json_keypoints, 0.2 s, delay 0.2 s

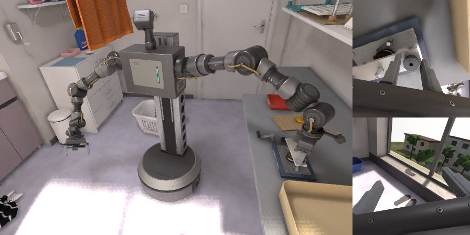R 538 -302 707, 60 80 -7, 74 -53 41, 110. L 372 829 904, 0 0 -100, 95 -32 0, 35. Base. Camera 1077 644 1514, -74 -37 -56, -41 91 -7
{"right": {"points": [465.8, -397.9, 715.3, 489.5, -268.2, 680.1, 586.2, -336.4, 733.7]}, "left": {"points": [372.8, 829.3, 1024.0, 398.3, 820.5, 903.9, 346.1, 838.1, 904.1]}, "base": [0.0, 0.0, 0.000]}

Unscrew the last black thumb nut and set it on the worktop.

{"right": {"points": [465.6, -398.1, 715.1, 489.3, -268.4, 680.0, 586.0, -336.7, 733.7]}, "left": {"points": [371.9, 830.1, 1023.8, 379.4, 803.0, 903.9, 364.7, 856.1, 903.6]}, "base": [0.1, 0.0, 0.000]}
